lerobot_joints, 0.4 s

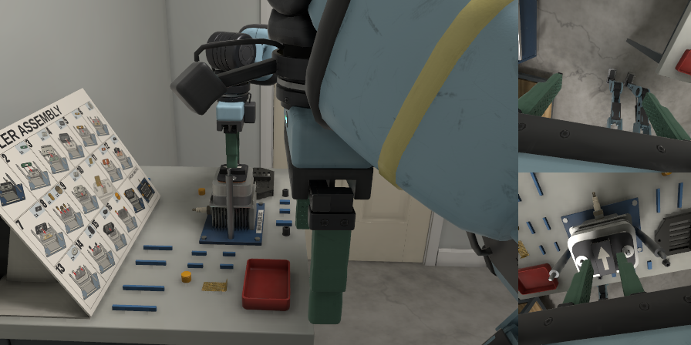R joints 118 48 -81 101 93 -100 56, 511 -252 152, 1 0 -100, -4 -100 0, 33. L joints 130 57 -71 113 -69 115 -118, 411 287 282, 0 0 -100, 0 -100 0, 110. Torso joints 417. Base. Camera 452 575 471, 1 -92 -39, -100 -1 0
{"right_j1.pos": 118.2, "right_j2.pos": 47.6, "right_j3.pos": -81.5, "right_j4.pos": 100.8, "right_j5.pos": 93.4, "right_j6.pos": -99.7, "right_j7.pos": 55.8, "right_grip.pos": 30, "left_j1.pos": 130.1, "left_j2.pos": 56.9, "left_j3.pos": -71.0, "left_j4.pos": 112.7, "left_j5.pos": -69.0, "left_j6.pos": 114.9, "left_j7.pos": -118.1, "left_grip.pos": 100, "t1.pos": 416.9, "forward.pos": 0.0, "left.pos": 0.0, "turn_left.pos": 0.0}

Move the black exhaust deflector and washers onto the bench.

{"right_j1.pos": 117.0, "right_j2.pos": 47.7, "right_j3.pos": -81.8, "right_j4.pos": 101.0, "right_j5.pos": 92.4, "right_j6.pos": -98.7, "right_j7.pos": 55.7, "right_grip.pos": 30, "left_j1.pos": 130.1, "left_j2.pos": 56.9, "left_j3.pos": -71.0, "left_j4.pos": 112.7, "left_j5.pos": -69.0, "left_j6.pos": 114.9, "left_j7.pos": -118.1, "left_grip.pos": 100, "t1.pos": 416.9, "forward.pos": 0.0, "left.pos": 0.1, "turn_left.pos": 0.0}
